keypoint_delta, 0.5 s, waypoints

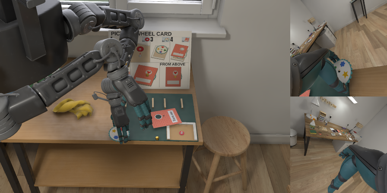R -9 816 765, 0 100 0, 71 0 -71, 96, tips 15 -12 123, 21 106 124, 4 106 125, -13 107 122. L -86 1209 1008, 1 100 -1, -40 1 91, 90, tips 15 5 124, 24 -99 125, 6 -100 125, -10 -41 62. Base. Camera 1249, 2 70 72, 100 -3 0

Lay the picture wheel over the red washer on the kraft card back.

R500500500 L581487509533500494465500506t500495501i499503501m500501500r500500500 B500500500
